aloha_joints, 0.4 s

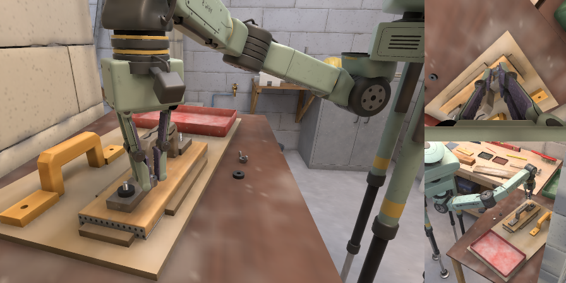R joints -36 108 -84 58 -78 104 -56, 482 577 998, 0 0 -100, 47 88 0, 14. Torso joints 618. Base. Camera 266 811 1169, 42 -82 -38, -88 -47 2
[-0.624, 1.882, -1.475, 1.009, -1.357, 1.814, -0.978, 0.12, 0.618, 0.000, 0.000, 0.000]

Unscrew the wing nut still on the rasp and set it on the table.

[-0.631, 1.807, -1.477, 1.265, -1.371, 1.730, -0.866, 0.00, 0.618, 0.000, 0.000, 0.000]
